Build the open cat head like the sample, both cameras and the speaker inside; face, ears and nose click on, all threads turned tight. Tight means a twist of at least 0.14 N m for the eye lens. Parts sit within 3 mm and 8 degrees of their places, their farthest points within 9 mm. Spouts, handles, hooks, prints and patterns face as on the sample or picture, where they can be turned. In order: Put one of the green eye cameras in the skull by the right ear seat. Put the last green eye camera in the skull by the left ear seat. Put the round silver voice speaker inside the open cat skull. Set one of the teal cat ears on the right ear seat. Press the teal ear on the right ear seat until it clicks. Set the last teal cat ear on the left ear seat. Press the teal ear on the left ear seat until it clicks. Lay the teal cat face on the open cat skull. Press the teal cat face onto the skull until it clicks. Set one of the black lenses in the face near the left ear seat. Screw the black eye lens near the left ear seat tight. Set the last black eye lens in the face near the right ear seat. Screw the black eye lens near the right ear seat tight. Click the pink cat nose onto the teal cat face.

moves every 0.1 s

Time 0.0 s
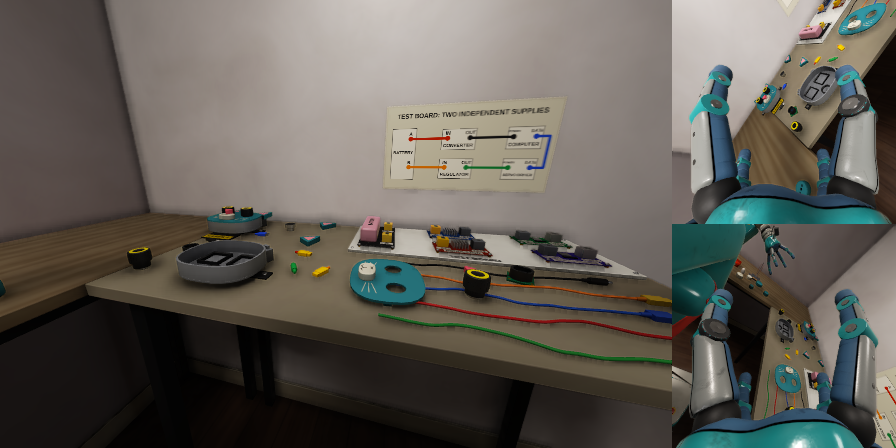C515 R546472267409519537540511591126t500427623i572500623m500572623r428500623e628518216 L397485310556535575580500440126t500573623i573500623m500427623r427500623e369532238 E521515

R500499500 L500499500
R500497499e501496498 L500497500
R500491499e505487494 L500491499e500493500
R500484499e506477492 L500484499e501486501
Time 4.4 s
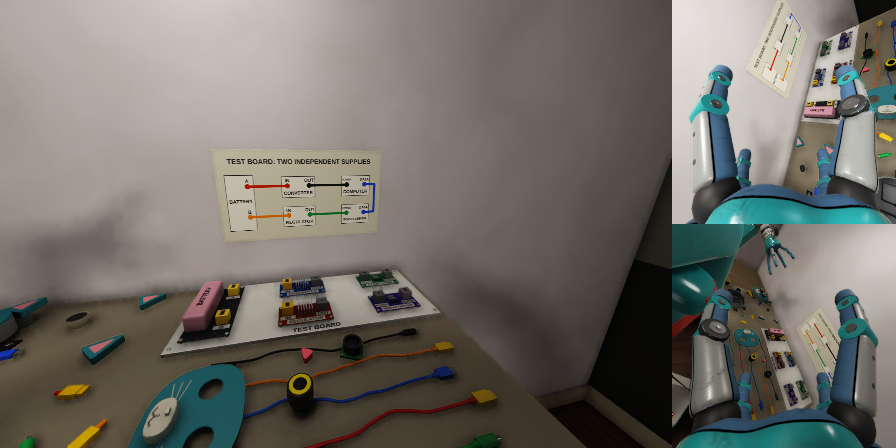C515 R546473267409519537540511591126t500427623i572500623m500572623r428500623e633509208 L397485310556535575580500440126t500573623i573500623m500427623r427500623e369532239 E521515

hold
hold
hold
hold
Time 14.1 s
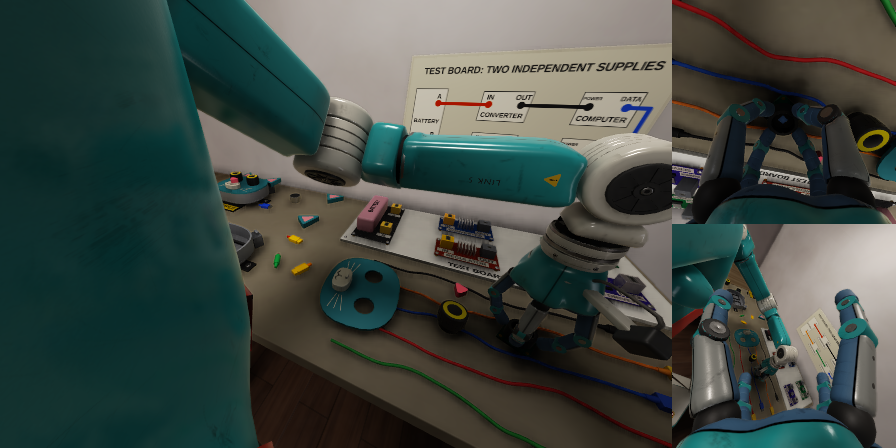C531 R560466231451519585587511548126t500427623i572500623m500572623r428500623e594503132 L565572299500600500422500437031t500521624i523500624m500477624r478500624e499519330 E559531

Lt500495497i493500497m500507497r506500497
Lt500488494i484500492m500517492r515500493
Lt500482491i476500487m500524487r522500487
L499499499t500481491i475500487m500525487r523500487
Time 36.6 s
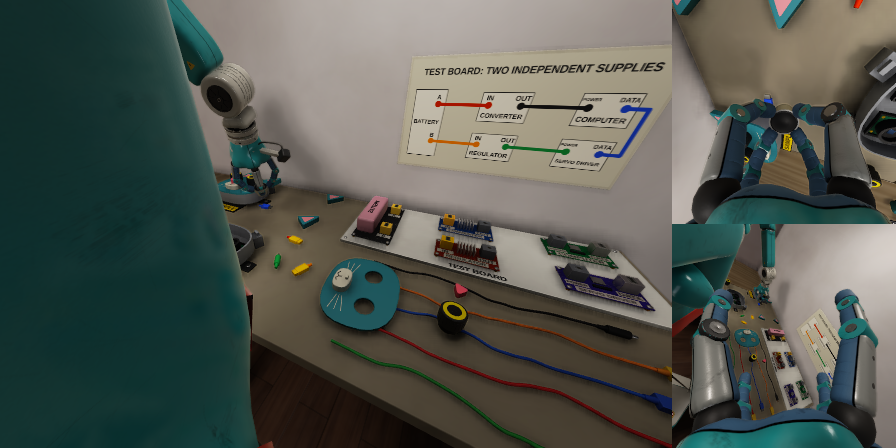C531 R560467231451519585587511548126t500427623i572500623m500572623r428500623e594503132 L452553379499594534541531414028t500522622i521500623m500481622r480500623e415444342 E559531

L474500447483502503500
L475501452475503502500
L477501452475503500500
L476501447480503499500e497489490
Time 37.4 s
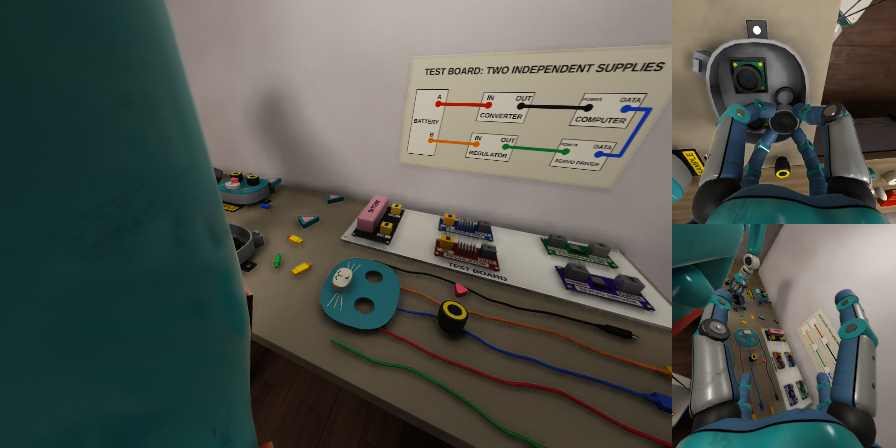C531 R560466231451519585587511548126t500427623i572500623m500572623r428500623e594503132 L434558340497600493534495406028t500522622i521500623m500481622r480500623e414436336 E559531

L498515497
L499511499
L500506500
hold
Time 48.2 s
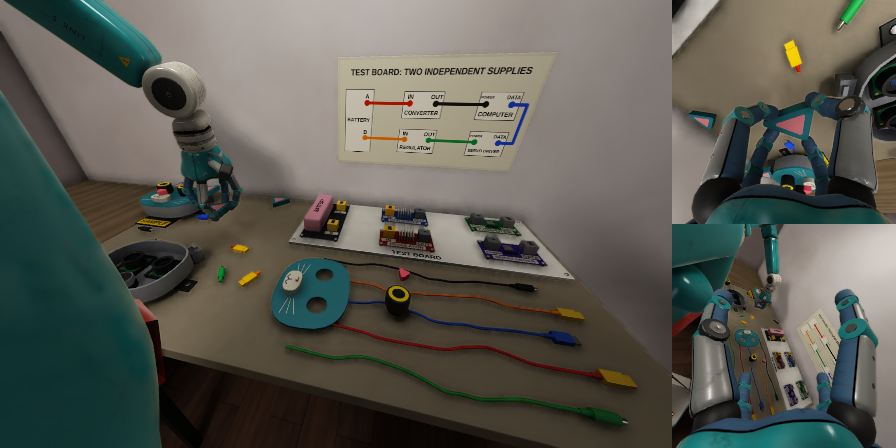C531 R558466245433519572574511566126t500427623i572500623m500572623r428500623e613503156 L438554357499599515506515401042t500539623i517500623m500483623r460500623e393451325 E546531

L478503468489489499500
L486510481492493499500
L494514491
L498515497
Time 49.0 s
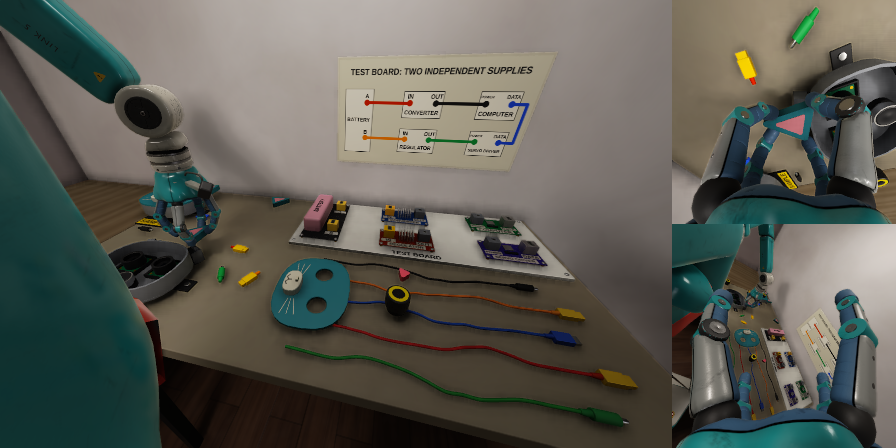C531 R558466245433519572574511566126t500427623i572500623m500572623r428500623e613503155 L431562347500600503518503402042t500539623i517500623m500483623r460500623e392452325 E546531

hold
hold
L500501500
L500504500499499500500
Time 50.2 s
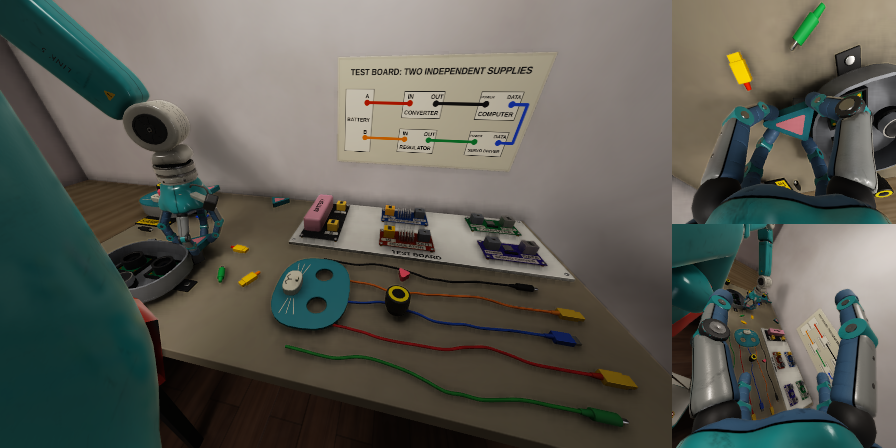C531 R558466245433519572574511566126t500427623i572500623m500572623r428500623e613503156 L431567347499600503519503402042t500539623i517500623m500483623r460500623e393456327 E546531

hold
Lm499513494
hold
L500500500
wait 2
Lt500493499i491500496m499510496r511500499
Lt500498500i497500499m500504499r504500500
Lt500501500i501500500m500499500r499500500
Lt500502500i502500500m500498500r498500500
Lt500503500i503500500m500497500r497500500
Lt500504500i504500500m500496500r496500500
Lt500510500i519500500m500481499r488500500
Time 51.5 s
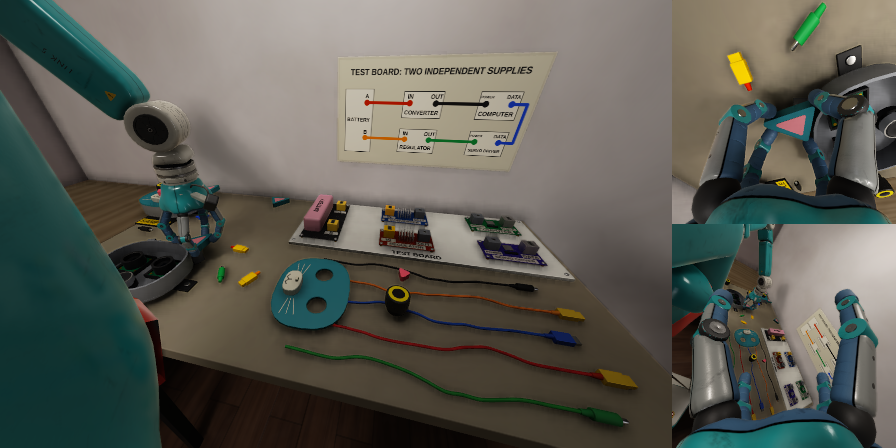C531 R558466245433519572574511566126t500427623i572500623m500572623r428500623e613503155 L431567347499600503519503402052t500544623i522500623m500479624r457500623e393456327 E546531

Lt500507500i524500500m500476499r486500500
Lt500502501r486500500
Lt500497500r487500499
L498499498t500495500i504500500r487500499
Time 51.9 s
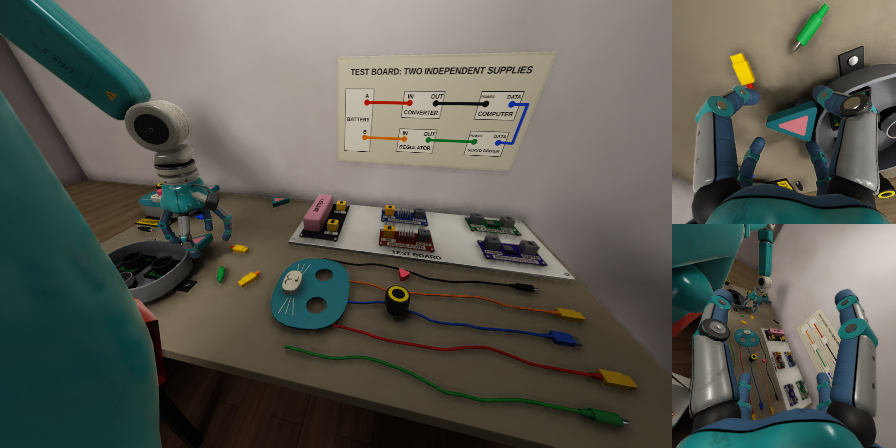C531 R558466245433519572574511566126t500427623i572500623m500572623r428500623e613503155 L432567348499600503519503402077t500548623i543500623m500458623r451500624e393456327 E546531

L497495498m500498500r487500498
L497491498
L496488499500499500500r489500498
L495487502502499500500
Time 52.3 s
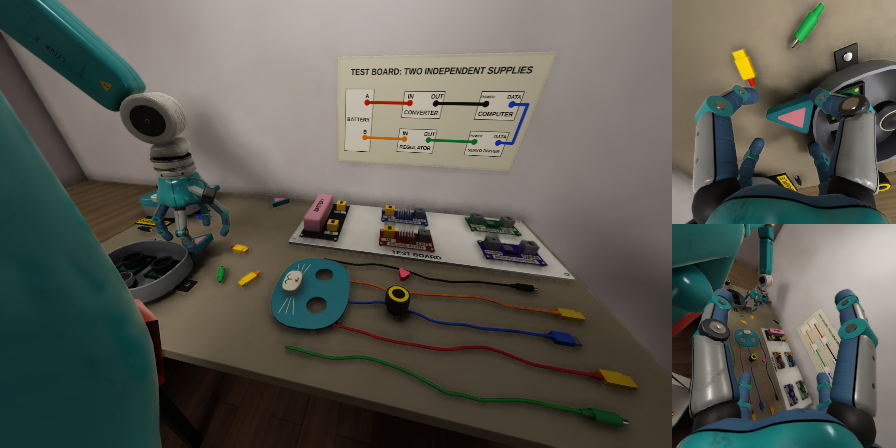C531 R558466245433519572574511566126t500427623i572500623m500572623r428500623e613503156 L431564348499600503519503402075t500544623i544500623m500456623r441500622e393454326 E546531

L492490510505500500500r499500500
L488493516507500501500r509500501
L489496514506499501500r513500501
L493497509504499500500r513500501
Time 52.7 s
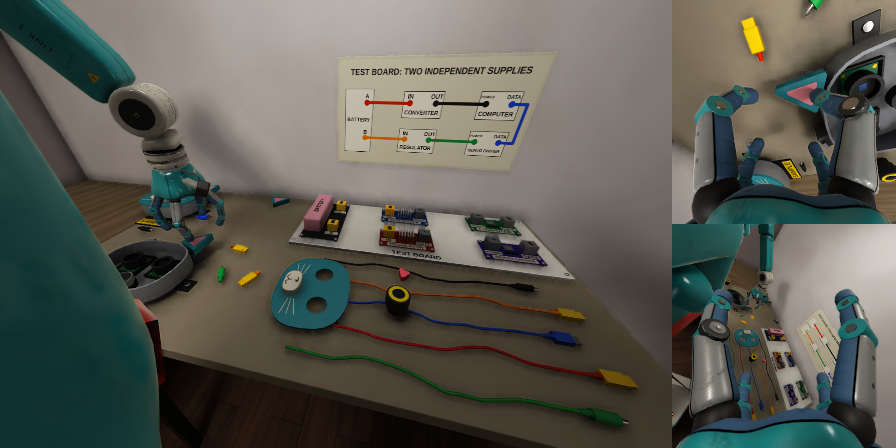C531 R558466245433519572574511566126t500427623i572500623m500572623r428500623e613503155 L427562353498599511519512403075t500544623i544500623m500456623r449500623e392450324 E546531

L497500503502500500500r509500500
L499503501
L500507500r503500500
L500508500
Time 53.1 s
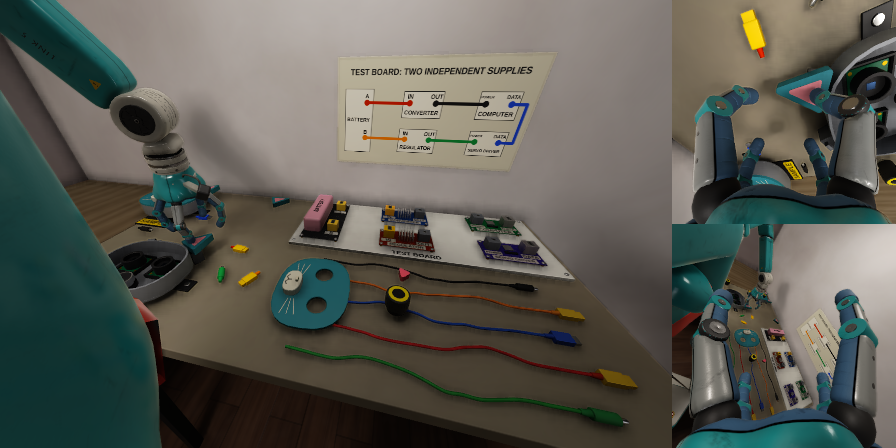C531 R558466245433519572574511566126t500427623i572500623m500572623r428500623e613503156 L426564354498599512519513403075t500544623i544500623m500456623r455500623e392452325 E546531

L500508499
L500510499
L500512500
L499513502t500503502
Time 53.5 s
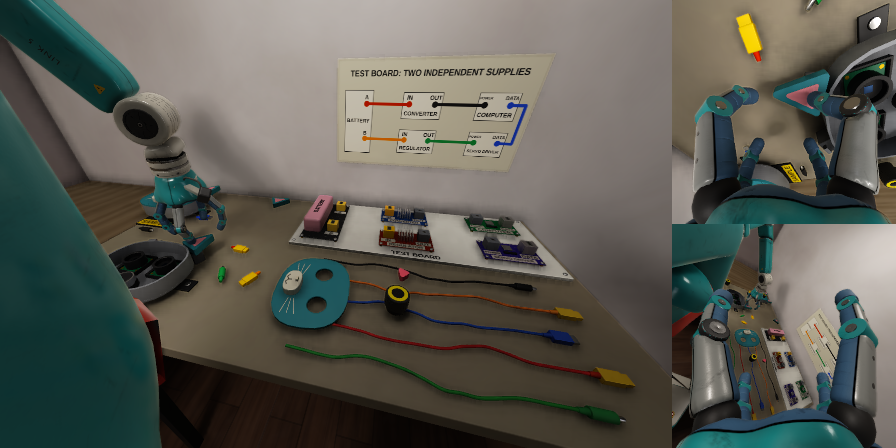C531 R558467245433519572574511566126t500427623i572500623m500572623r428500623e613503156 L427565354498599511519511402071t500540621i544500623m500456623r456500623e392453326 E546531

L499513503
L499512503t500506503
L499508503t500507504
L499503503
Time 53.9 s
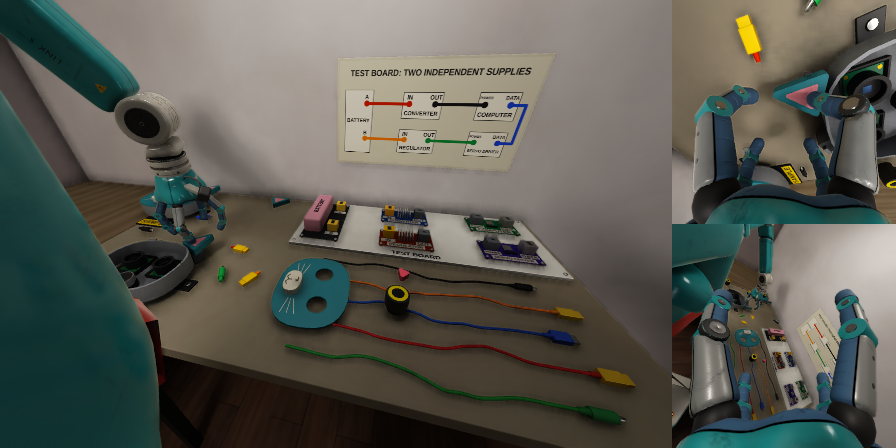C531 R558467245433519572574511566126t500427623i572500623m500572623r428500623e613503156 L427564354499600510519510402071t500541622i544500623m500456623r456500623e392453326 E546531

L499497503t500508504
L499493502t500508502
L500491500
L500491500t500500499
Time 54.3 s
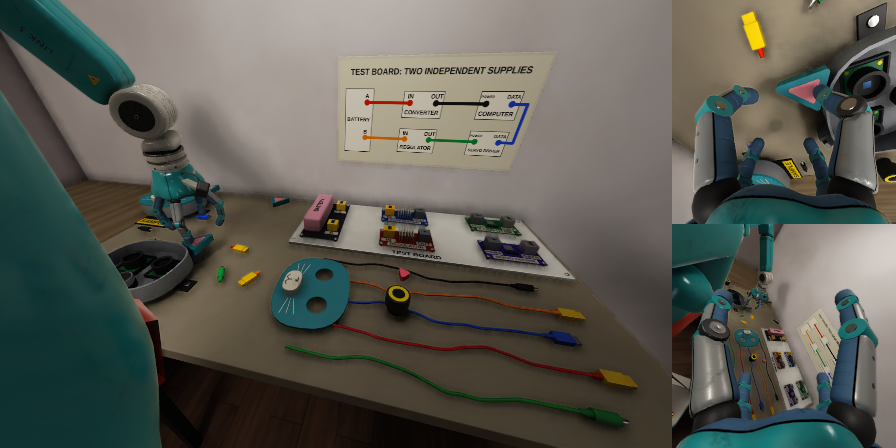C531 R558466245433519572574511566126t500427623i572500623m500572623r428500623e613503156 L427562354498599512519512403079t500549625i544500623m500456623r456500623e392451325 E546531

Lt500496498
hold
hold
Lt500499500
L499498499
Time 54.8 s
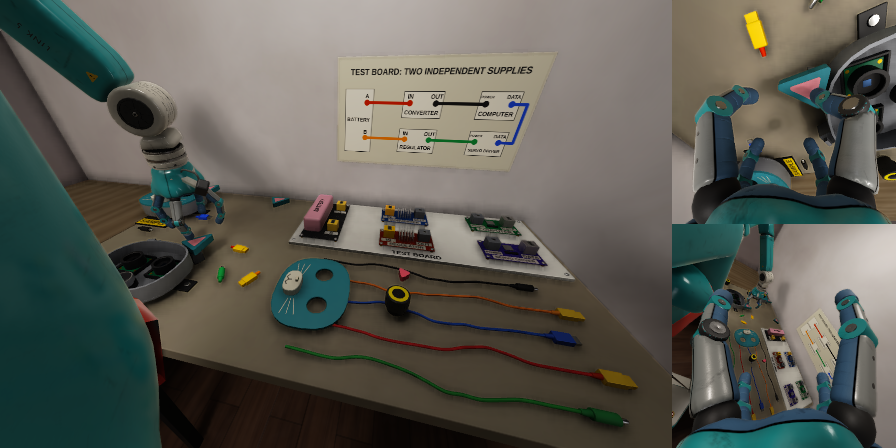C531 R558466245433519572574511566126t500427623i572500623m500572623r428500623e613503156 L427561354498599513519513403075t500544623i544500623m500456623r456500623e392450324 E546531

L499495499
L500492500501500500500t500496500i496500500m500504500r504500500
L502488504504499500500t500488500i488500500m500512500r512500500
L505486510507498500500t500488500i488500500m500512500r512500500
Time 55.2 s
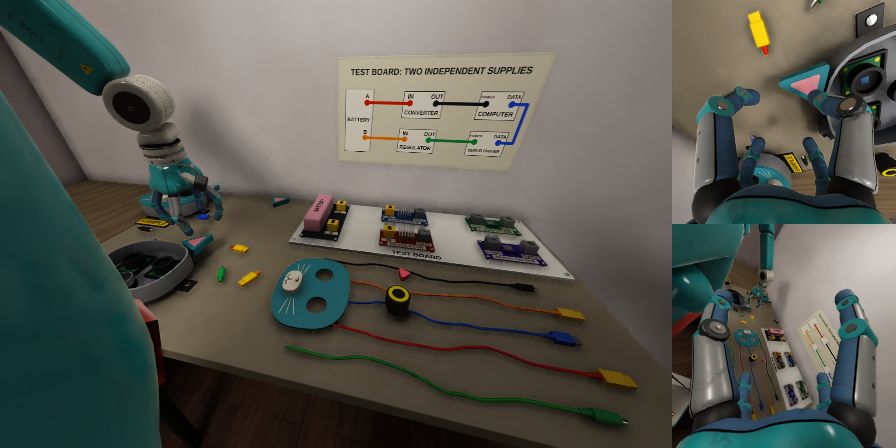C531 R558466245433519572574511566126t500427623i572500623m500572623r428500623e613503156 L427558355498599515520515403066t500540623i540500624m500460623r460500623e392448323 E546531

L512488522513496499500t500488500i488500500m500512500r512500500
L519492534517494497500t500487500i487500500m500512500r512500500
L525496544517492495500t500487500i487500500m500512500r512500500
L528499550514491493500t500487500i487500500m500512500r512500500
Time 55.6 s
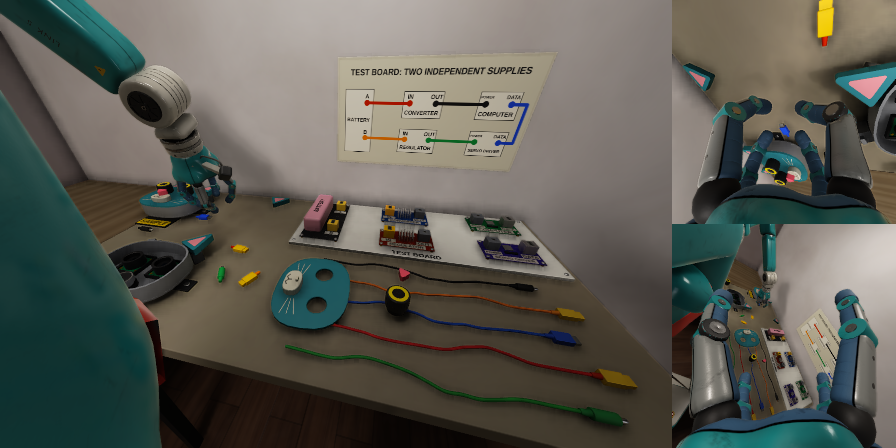C531 R558466245433519572574511566126t500427623i572500623m500572623r428500623e613503156 L434555369500594535529534410036t500523624i525500624m500474623r474500623e393451325 E546531

L529501553508491492500t500493500i488500500m500512500r512500500
L529502553502491492500t500494500i493500500m500505500r506500500e514529520
L530502554499491492500i495500499m500506500r506500500
L529504552497491492500t500495498i493500497m500506498r506500498
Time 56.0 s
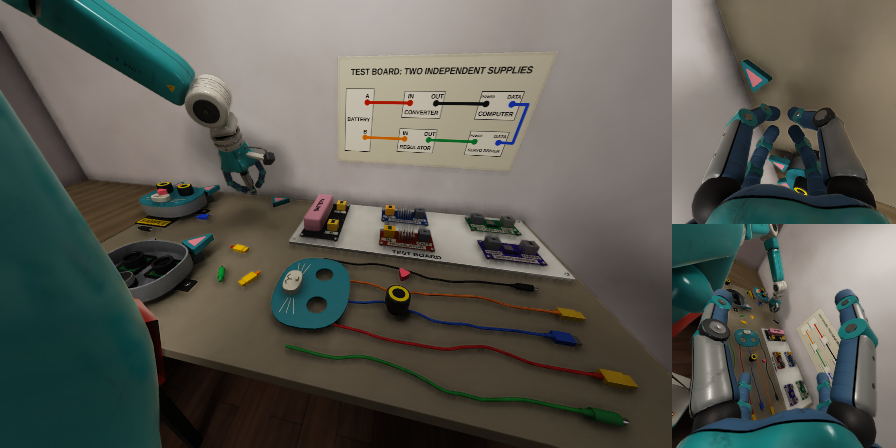C531 R558466245433519572574511566126t500427623i572500623m500572623r428500623e614503156 L447555392505591541545535418017t500514624i515500624m500484623r484500624e399464334 E546531

L524508544498492494500t500489494i484500491m500515492r515500492
L520511535499494495500t500499500i499500500m500502500r501500500
L512514522500496497500t500503502i504500502
L505514510
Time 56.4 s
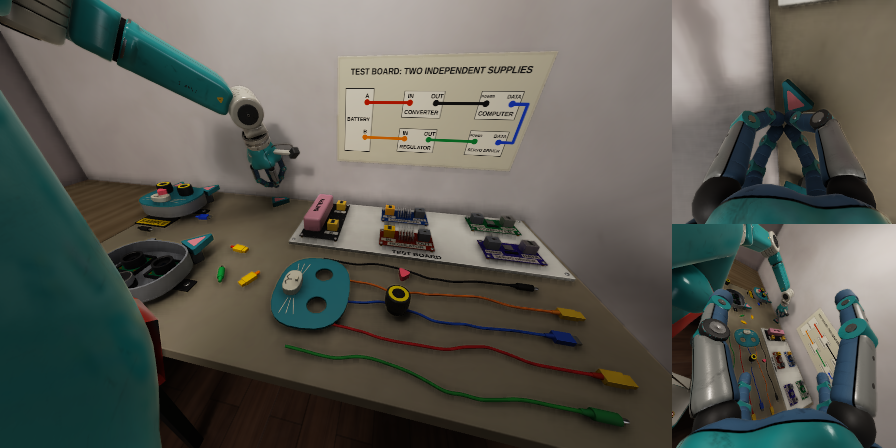C531 R558466245433519572574511566126t500427623i572500623m500572623r428500623e613503155 L456560407508592539555529421008t500511622i510500622m500489622r489500622e408476341 E546531

L500512503
L499508500
L499503499
hold
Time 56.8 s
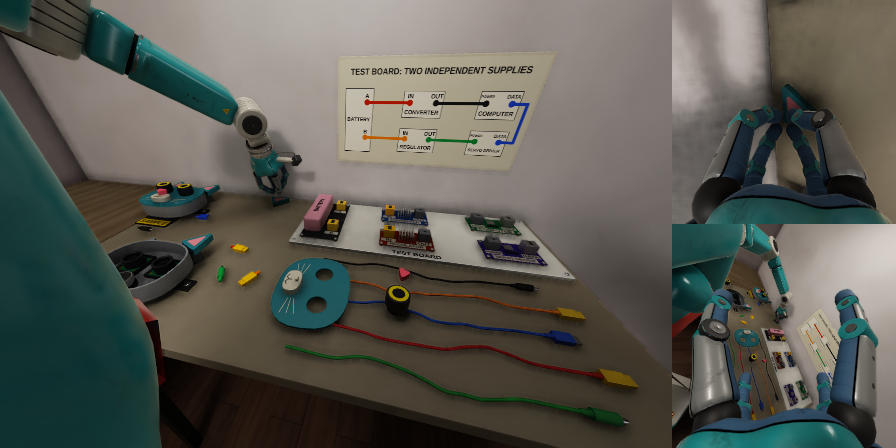C531 R558466245433519572574511566126t500427623i572500623m500572623r428500623e613503156 L456564408508591540555529422011t500513623i512500623m500488623r487500623e410479341 E546531

hold
hold
L500503501
L500506502500499500500
L501510503
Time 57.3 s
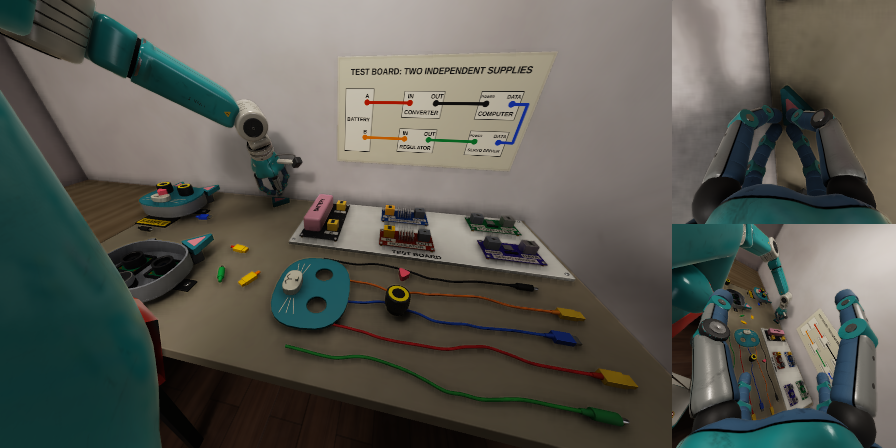C531 R558466245433519572574511566126t500427623i572500623m500572623r428500623e613503156 L457566409508591540555529422011t500513623i512500623m500488623r487500623e411480342 E546531

L500510503
L500509501500500499500
L500505499
L499501495
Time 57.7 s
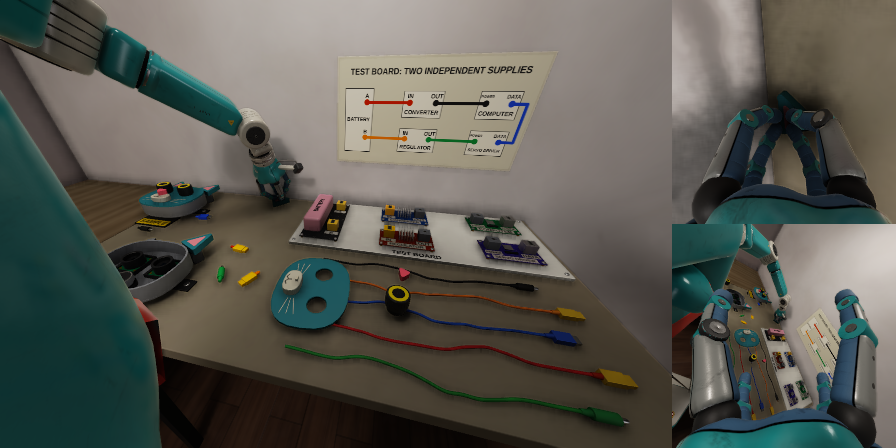C531 R558466245433519572574511566126t500427623i572500623m500572623r428500623e613503156 L457570410509591540556529422011t500512623i512500623m500488623r487500623e412483342 E546531

L497500490
L496500485
L495500482
L495500480t500502500
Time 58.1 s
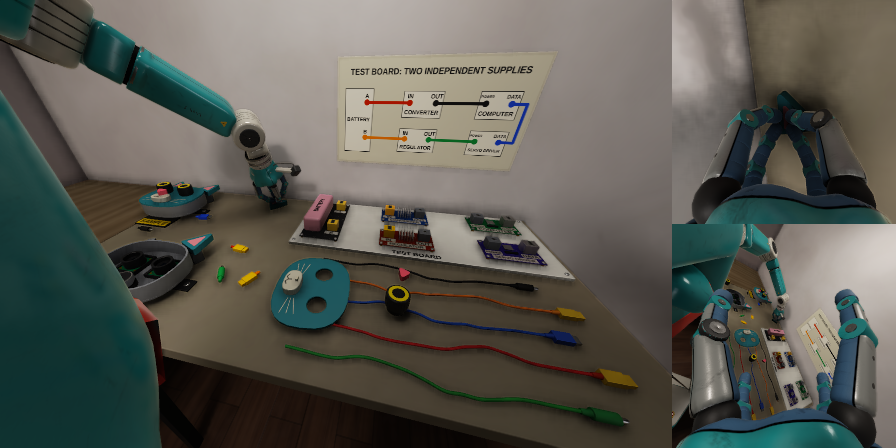C531 R558466245433519572574511566126t500427623i572500623m500572623r428500623e613503156 L456570404509591540556529422010t500511623i512500623m500488623r488500623e409481341 E546531

L495500480
L496500481t500503501
L496499482
L497497487
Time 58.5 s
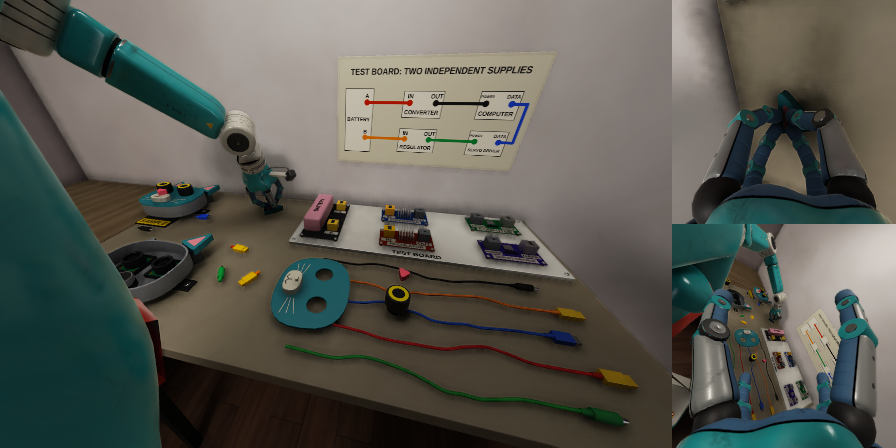C531 R558466245433519572574511566126t500427623i572500623m500572623r428500623e613503156 L454570396509591540556529422011t500512622i512500623m500488623r488500623e405478339 E546531

L498495492
L499492497t500501501
L500491499t500504500i505500500m500495500r495500500
L501493499499499500500t500512500i514500501m500486500r487500500
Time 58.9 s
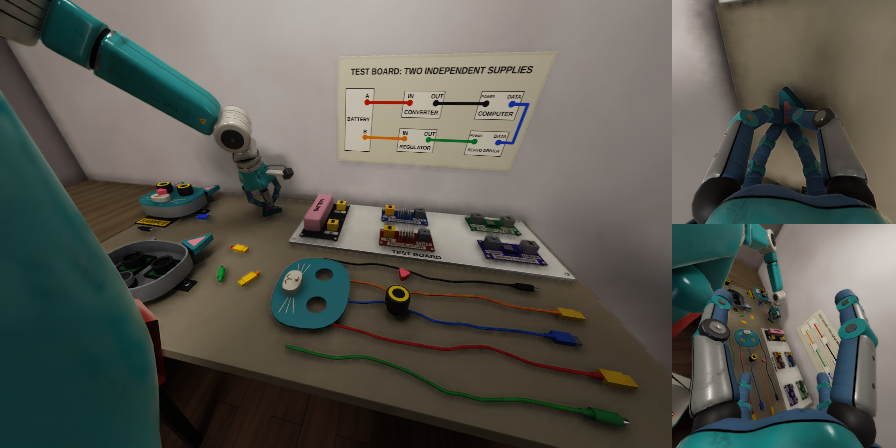C531 R558466245433519572574511566126t500427623i572500623m500572623r428500623e613503156 L454568394509591540556528422014t500515624i513500623m500487623r486500623e403475338 E546531

L500496500498498500500t500519499i521500500m500479500r479500500
L500497501496496499500t500524499i526500500m500474500r474500500
L501497500495494499500t500521500i523500500m500477500r477500500
L502496500494493499500t500513500i515500500
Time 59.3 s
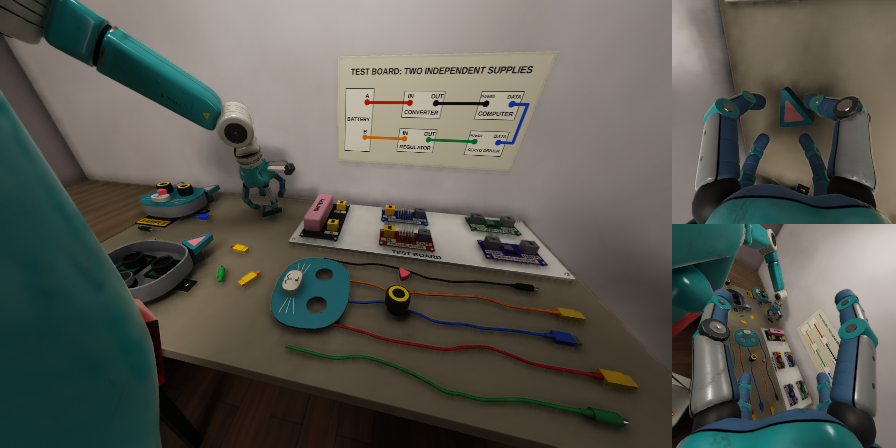C531 R558466245433519572574511566126t500427623i572500623m500572623r428500623e613503156 L454567394507593535561524424065t500540623i538500623m500462623r462500623e404475338 E546531

L501496500493493499500
L501496500493493499500r497500500
L501496501494493499500
L501496500494493499500
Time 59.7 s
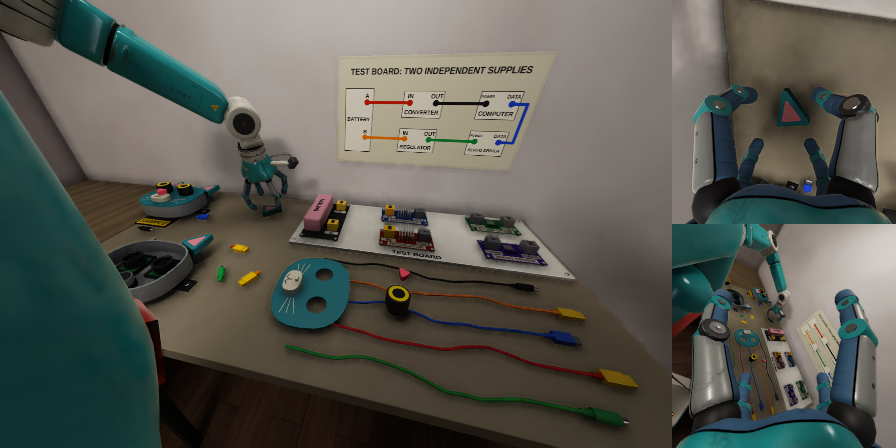C531 R558466245433519572574511566126t500427623i572500623m500572623r428500623e613503156 L454566394506596527569516429078t500546623i545500623m500455623r454500623e406476339 E546531

L501496500493492500500
L501496500493492500500
L502496500494493500500
L501496501494493500500
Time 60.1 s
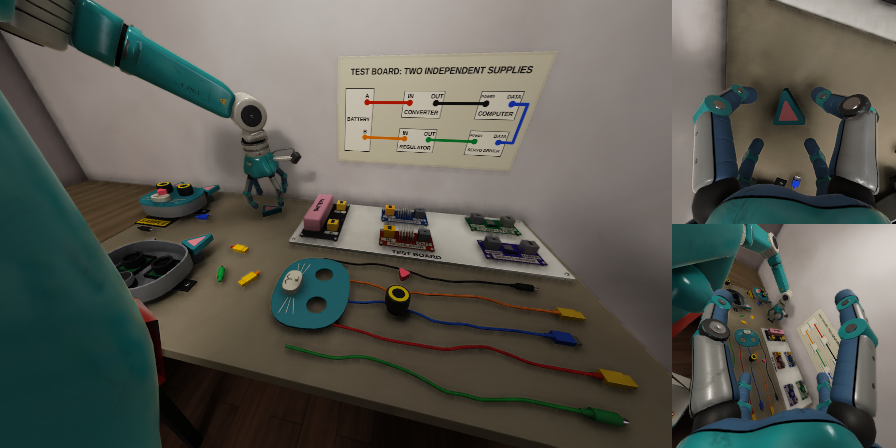C531 R558466245433519572574511566126t500427623i572500623m500572623r428500623e613503156 L455565394504598519576509435078t500546623i545500623m500454623r454500623e408477340 E546531

L501496501494492500500
L501496500494492501500
L501496500494493501500
L501497500494493501500
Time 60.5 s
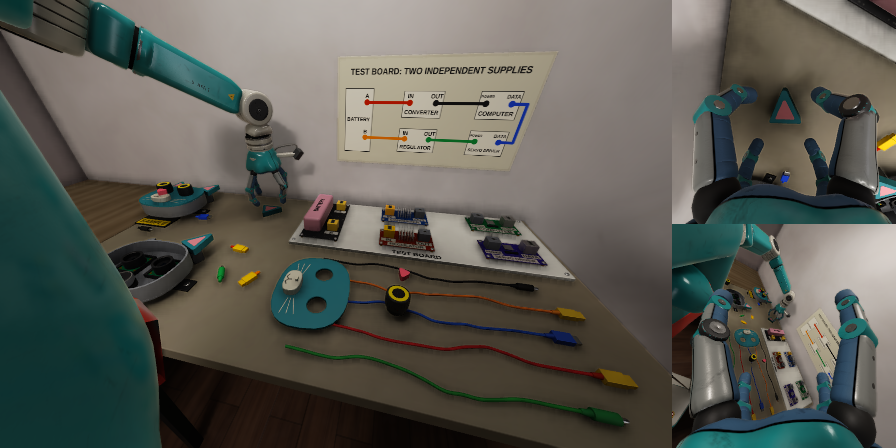C531 R558466245433519572574511566126t500427623i572500623m500572623r428500623e613503156 L455564394501600509583504445078t500546623i545500623m500454623r454500623e411479342 E546531

L501497500494493501500
L501497500496495501500
L500497500498497500500
L500498500499498500500
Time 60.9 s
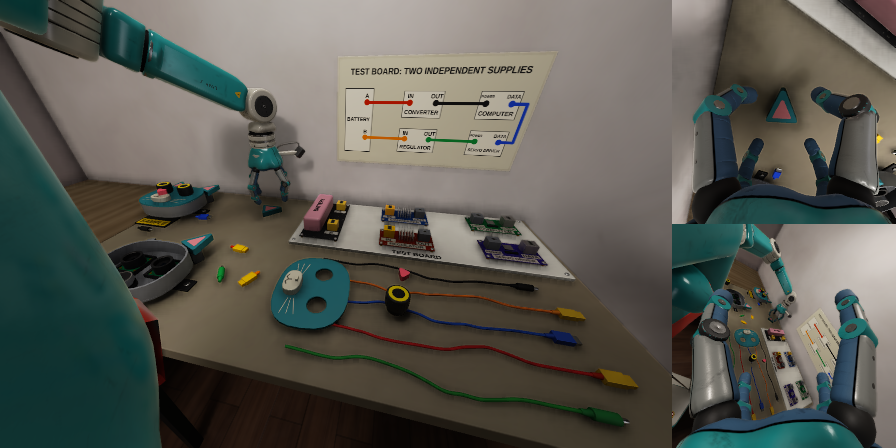C531 R558466245433519572574511566126t500427623i572500623m500572623r428500623e613503156 L456563394500600502587501451078t500546623i545500623m500454623r454500623e413480343 E546531

hold
hold
hold
L499503500500502500500
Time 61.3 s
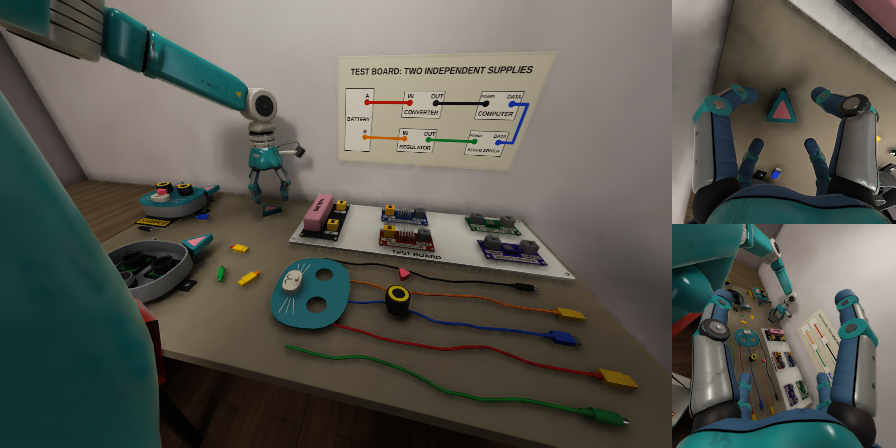C531 R558466245433519572574511566126t500427623i572500623m500572623r428500623e613503156 L456563394500600502588501452078t500546623i545500623m500454623r454500623e414480343 E546531

L499507500500503500500
L500513501500504500500
L500516501500504500500
L500516500500503500500
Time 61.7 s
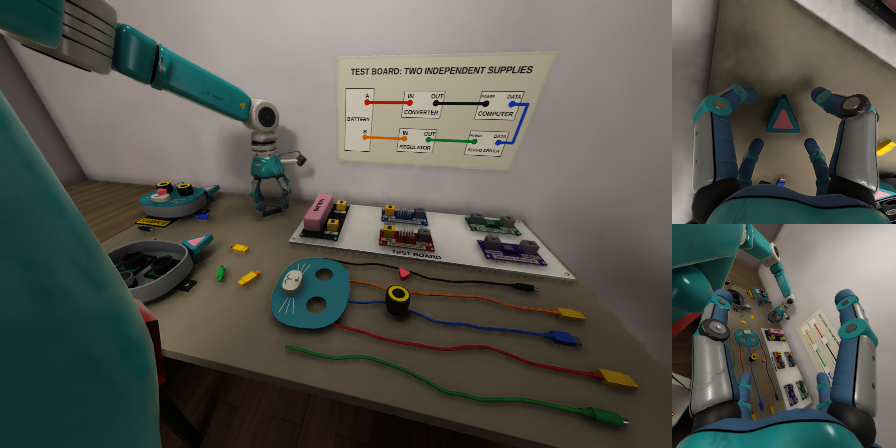C531 R558466245433519572574511566126t500427623i572500623m500572623r428500623e613503156 L456569395500600502585501447078t500546623i545500623m500454623r454500623e415483343 E546531

L499513500
L500510500
L500506500
hold
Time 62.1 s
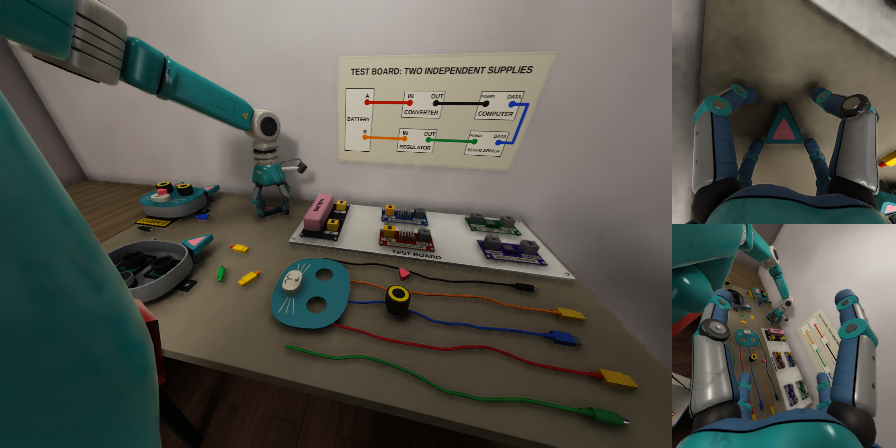C531 R558466245433519572574511566126t500427623i572500623m500572623r428500623e613503156 L456573395500600502584501446078t500546623i545500623m500454623r454500623e417487343 E546531

hold
Lt500496500i496500500m500504500r504500500
Lt500495500i495500500m500505500r505500500
Lt500495500i495500500m500505500r505500500
Lt500495500i495500500m500505500r505500500
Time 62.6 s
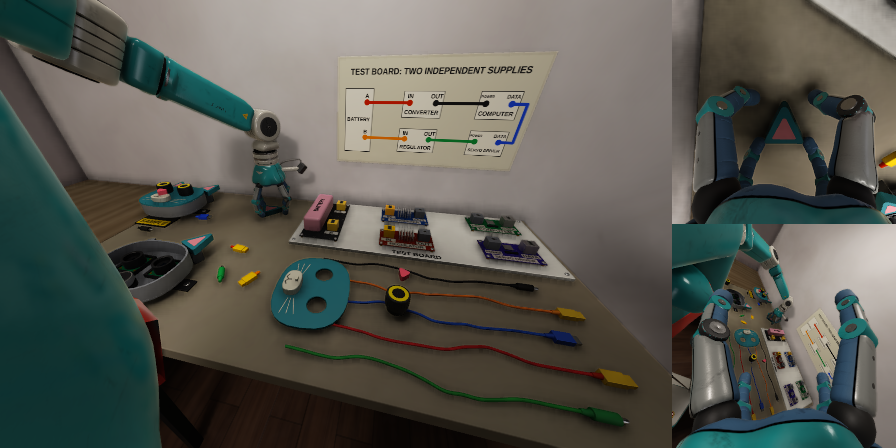C531 R558466245433519572574511566126t500427623i572500623m500572623r428500623e613503156 L456573395500600502584501446070t500541623i541500623m500458623r458500623e417487343 E546531

Lt500495500i495500500m500505500r505500500
Lt500495500i495500500m500499500r500500499
Lt500495500i495500500m500499500r499500500
Lt500495500i495500500
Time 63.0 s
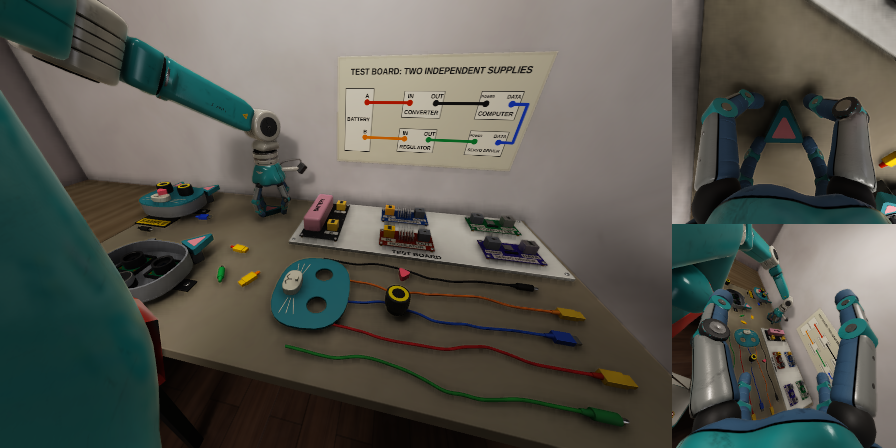C531 R558466245433519572574511566126t500427623i572500623m500572623r428500623e613503156 L456573395500600502584501446064t500535623i536500623m500458623r459500623e417487343 E546531

Lt500495500i495500500
Lt500495500i495500500
Lt500495500i495500500
Lt500495500i495500500
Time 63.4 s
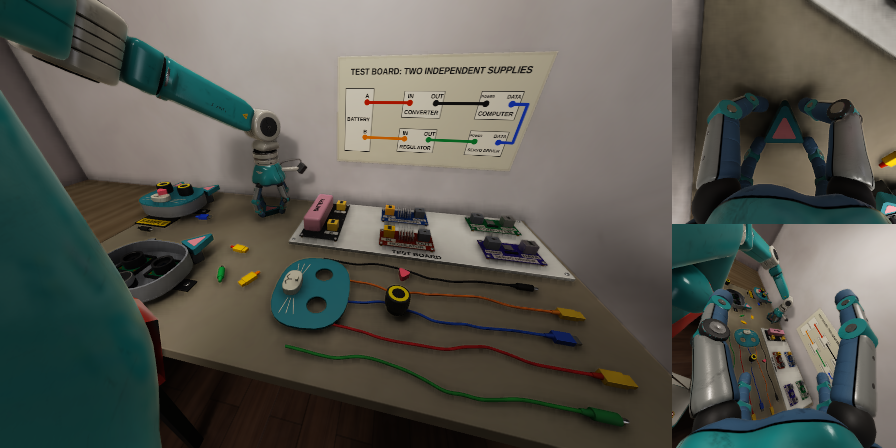C531 R558466245433519572574511566126t500427623i572500623m500572623r428500623e613503156 L456573395500600502584501447057t500529623i530500623m500458623r458500623e417487343 E546531

Lt500495500i495500500
Lt500495500i495500500
Lt500495500i495500500
Lt500495500i495500500
